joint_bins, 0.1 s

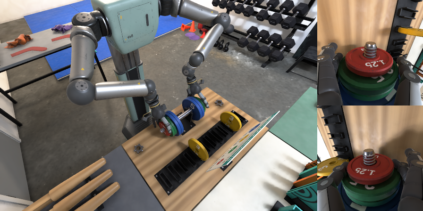R joints 75 35 -108 114 -61 -52 -18, 505 -134 94, 50 -1 -86, -86 1 -50, 89, tips 0 -53 145, 23 78 145, 0 53 147, -23 78 145. L joints 75 39 -108 115 -57 -52 -23, 507 154 94, 51 1 -86, 86 0 51, 120, tips 0 70 147, 23 -75 147, 0 -67 148, -23 -74 147. Torso joints 841. Base. Camera 874 -417 866, -52 36 -77, 62 78 -5

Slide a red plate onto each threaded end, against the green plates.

128 128 128 128 128 128 128 149 128 128 128 128 128 128 128 128 128 128 128 128 128 128 128 128 128 128 128 255 128 130 127 128 128 128 128 127 127 128 128 128 128 128 128 128
